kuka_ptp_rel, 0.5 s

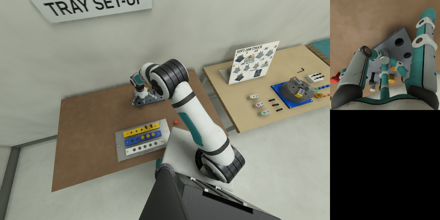R joints -58 55 84 0 42 25, 388 517 63, 0 0 -100, 84 54 0, 20, tips 0 -18 145, 103 -34 137, 10 14 145, -11 15 146, -107 -35 134. Torso joints 803. Base. Head 18 66. Camera -1 210 875, 39 12 -91, 30 -95 0

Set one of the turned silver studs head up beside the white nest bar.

PTP_REL {A1 -3.00, A2 -14.93, A3 17.21, A4 0.31, A5 -2.20, A6 -9.68}
GRIP(4.2)
SET_thumb({thumb_x 0.0, thumb_y 8.1, thumb_z -6.1})
SET_index({index_x -3.7, index_y 1.3, index_z 2.6})
SET_middle({middle_x -5.0, middle_y -6.1, middle_z -5.1})
SET_ring({ring_x 5.1, ring_y -6.8, ring_z -5.8})
SET_little({little_x 8.2, little_y 2.7, little_z 5.9})
